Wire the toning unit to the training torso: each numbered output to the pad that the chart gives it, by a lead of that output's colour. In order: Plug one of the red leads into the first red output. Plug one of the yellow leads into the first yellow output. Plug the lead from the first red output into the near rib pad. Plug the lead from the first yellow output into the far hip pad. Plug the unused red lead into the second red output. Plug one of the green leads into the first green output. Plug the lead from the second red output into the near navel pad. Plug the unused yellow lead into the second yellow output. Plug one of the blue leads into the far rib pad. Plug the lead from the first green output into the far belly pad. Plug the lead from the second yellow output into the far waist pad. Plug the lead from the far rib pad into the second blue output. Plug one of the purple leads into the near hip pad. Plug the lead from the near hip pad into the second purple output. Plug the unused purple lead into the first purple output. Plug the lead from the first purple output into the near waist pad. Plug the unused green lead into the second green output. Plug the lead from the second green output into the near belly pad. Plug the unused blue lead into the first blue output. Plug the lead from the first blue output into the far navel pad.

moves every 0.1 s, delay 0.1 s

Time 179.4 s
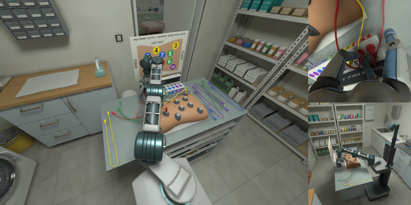C545 R492646430507599510441496581004t500490657i597500656m500513658r403500656e500598364

R500509500t500523485
R499509499
R499510500
R500512500
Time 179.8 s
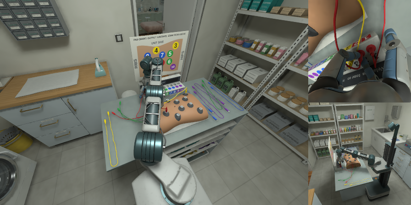C545 R492647430507599511441495581004t500490656i597500656m500513658r403500656e500599365

R500513500
R499514500
R500511500
hold
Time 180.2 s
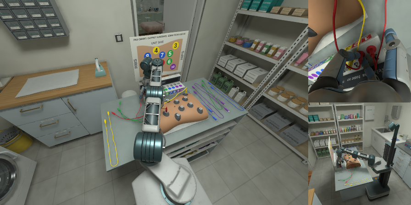C545 R492648430507599511441495581004t500490656i597500656m500513658r403500656e500601365

R500507500
R500504500
R500502500
R500500500
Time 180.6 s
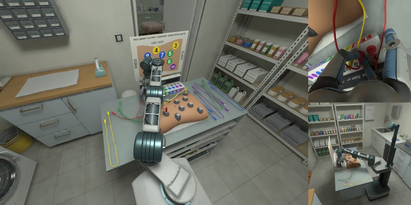C545 R492648430507599510441496581004t500490656i597500656m500513658r403500656e500600364

hold
hold
R499499500t500518489i498500501m500469479r503500501
R499498501500500501500t500515491m500473483
Rt500511495m500480489r502500501
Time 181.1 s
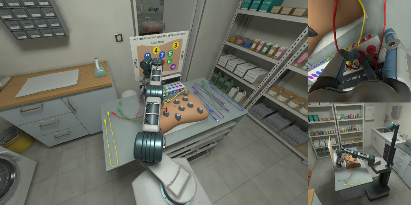C545 R492648430507599510441496581005t500489657i596500657m500513658r404500657e500599364

Rt500512494m500478488r499500500
Rt500515492i501500499m500475485r498500499
Rt500518489m500471481
Rt500519489i502500499m500470480r498500499
Rt500513492i508500496m500478486r492500496
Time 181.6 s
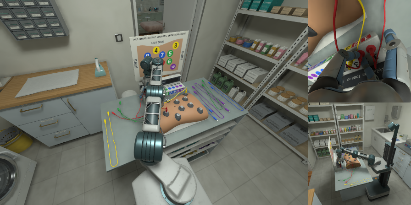C545 R492648430506599510441495581005t500489657i596500656m500513658r403500656e501599364

Rt500501497i518500490m500493494r482500490
Rt500493500i520500487m500505499r484500490
Rt500492501i518500487m500506500r483500488
Rt500493501i513500490m500507500r486500489
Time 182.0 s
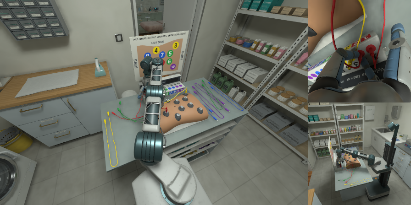C545 R492647430506599510441495581014t500483657i616500644m500516657r386500646e501599364

Rm500504500r491500493
Rm500501500r495500496
R500498499
R500482500498500501500
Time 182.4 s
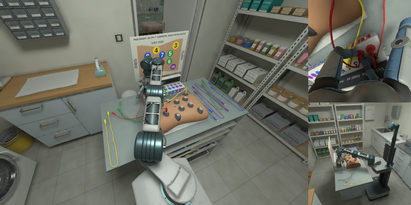C545 R492647430506599510441495581021t500479657i624500638m500520657r376500638e500599364

R499466500496501503500
R490461495494508505500t500501500
R477468487493517505500t500502500
R460484477496528503500
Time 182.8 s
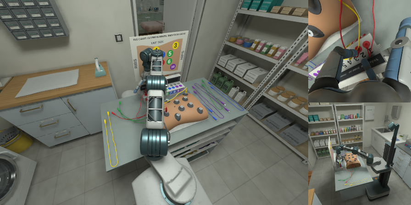C545 R487633427501600501452499588020t500480657i624500638m500520657r376500638e501578362

R449500470499536501500
R441508467500539500500
R443511467500540500500
R446516468500540500500
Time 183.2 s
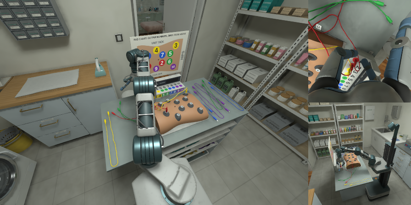C545 R464635414500600500506500600019t500481657i624500638m500520657r376500638e484579349

R445521468500540500500
R443524468500539500500
R446524469500538500500
R455520474500532500500
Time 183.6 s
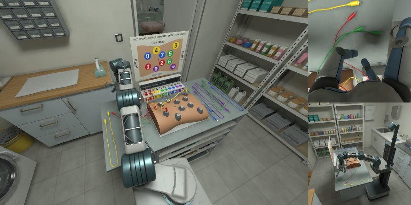C545 R440645400500600500561500579019t500481657i624500638m500519657r376500638e468588336

R467515481500523500500
R482508490500512500500
hold
hold
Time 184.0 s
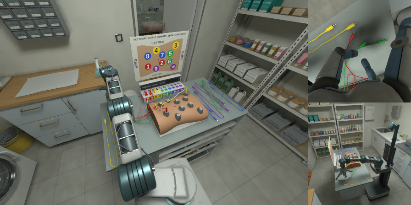C545 R431649395500600500577500564019t500481657i624500638m500519657r376500638e462592331

hold
R497515505500501500500
R494530510
R494536511500501499500
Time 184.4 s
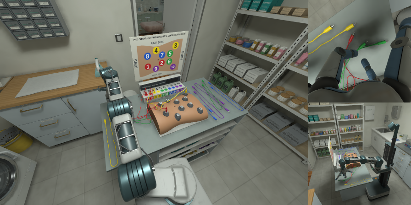C545 R430655397500600500578500563019t500481657i624500638m500519657r376500638e461598333

R496531509
R497526504501501500500
R499521502
R500512500
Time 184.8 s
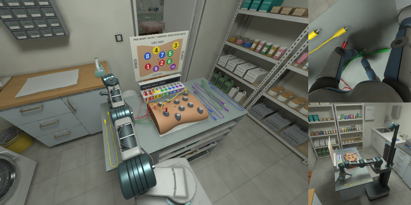C545 R428667399501600500578499562019t500481657i624500638m500519657r376500638e460612336

hold
hold
hold
R499502499t500504500m500495500
R498502498
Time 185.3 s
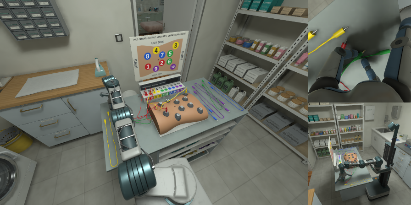C545 R428667399500600501579499562017t500482657i624500638m500519657r376500638e459613336

Rt500504500m500495500
Rt500504500m500495500
Rt500504500m500495500
Rt500499500m500495500
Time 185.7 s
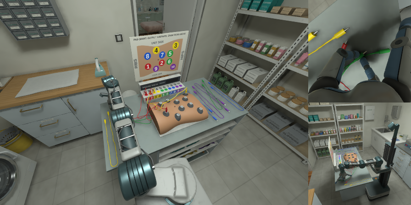C545 R428667399500600501579499562008t500487658i624500638m500514658r376500638e459613335

Rt500502499m500497498
Rt500504498i498500502m500494497r502500502
Ri496500504r504500504
R499501499i495500504r505500504
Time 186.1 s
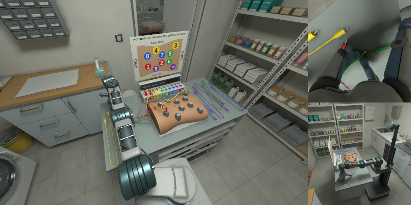C545 R428667399500600501579499562006t500487657i622500640m500512657r378500640e459613335

R499498499i496500504r504500504
R499494499i496500503r504500503
R499487497500497500500i495500504r505500504
R498484492500493500500
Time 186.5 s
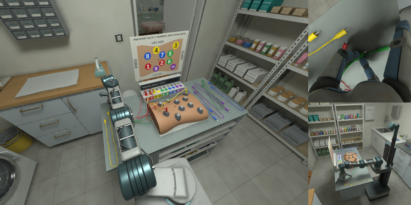C545 R428664398501600501578499563006t500487657i617500644m500512658r383500644e459610335

R493489479499483500500
R488496466499472500500
R485499458500466500500
R484500456500464500500
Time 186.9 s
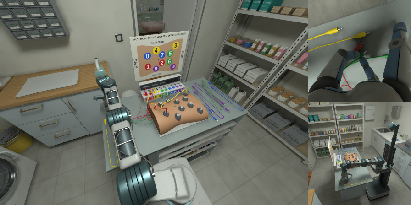C545 R423661386500600501550499587006t500487657i614500646m500512658r386500646e459606325

R484500457499463498500
R484500457499463496500
R484500456499464495500
R484501457499465494500e490504480
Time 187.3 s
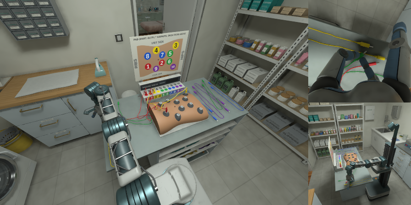C545 R416661367504600501497499600006t500487657i614500646m500512658r386500646e456609313

R486504463500470494500
R488508472500477496500e492506491
R489512482500487498500e492506498
R489513492e491507503
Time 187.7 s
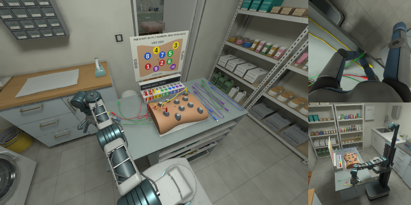C545 R411664354509599505462499593006t500487657i614500646m500512658r386500646e453612308

R491510497e493505504
R493504498499500500500e495501503
R496502498e497500503
R496502498e497500502
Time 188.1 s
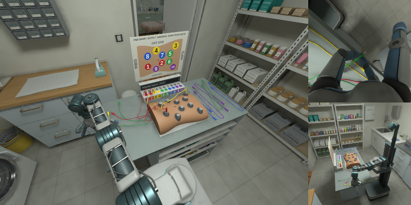C545 R408667353510599504462500592006t500487657i614500646m500512658r386500646e450614309

R497503499e498501502
R499504500e499502503
R500504500e499502502
R501504500
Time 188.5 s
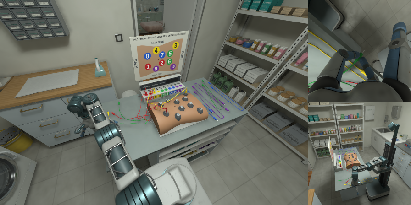C545 R407668352510599504462500592005t500488657i614500646m500512657r386500646e450614310

R501505501
R501506501
R502506501
R503505501
